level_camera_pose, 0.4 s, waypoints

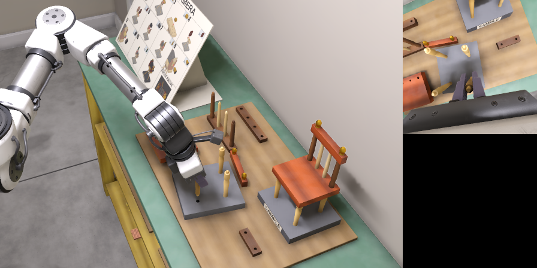R 16 905 773, 35 93 11, 29 0 -96, 13. Base. Camera 1020, 1 70 72, 100 -2 0
R504726443535593511529500404013 B500500500

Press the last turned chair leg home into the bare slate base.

R504729443535593511529500404000
